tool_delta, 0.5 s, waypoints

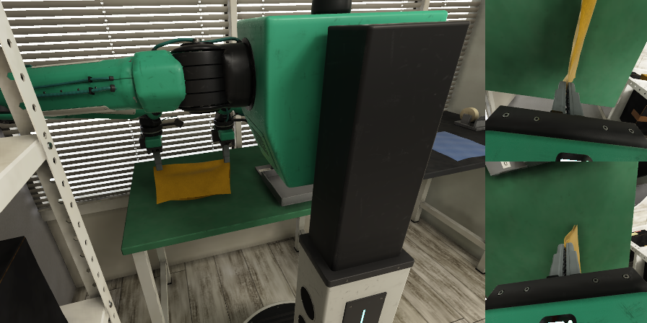R -74 433 893, 1 100 0, 25 -1 -97, 2. L -306 429 840, 0 100 0, 27 0 -96, 3. Base. Camera 580, -1 45 89, 100 3 0

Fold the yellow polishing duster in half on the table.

R503408570500500501498 L504408570500500500502 B500499500
